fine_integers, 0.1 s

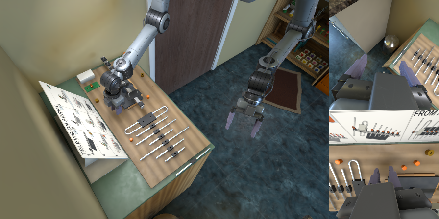R 495 -263 71, 6 -1 -100, -24 -97 -1, 28. L 372 297 207, 63 11 -76, 17 -98 0, 94. Base. Camera 881 197 967, -48 -24 -84, -50 87 4
49527,-26294,7136,31149,-3752,1030,2770,37166,29740,20706,-28830,-2497,-10526,9400,0,0,0

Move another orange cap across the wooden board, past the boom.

47069,-30683,7139,30908,-5516,255,2770,37170,29738,20704,-28822,-2500,-10529,9400,-1,4,0
